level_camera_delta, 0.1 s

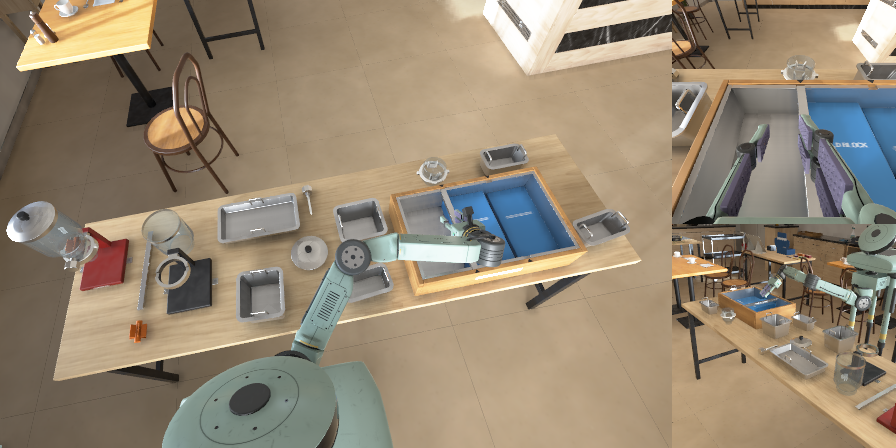R 314 1008 567, -14 63 76, 98 0 18, 37. Base. Camera 1194, -6 87 49, 100 7 0

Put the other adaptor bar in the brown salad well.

R451488497500500500500 B500500500
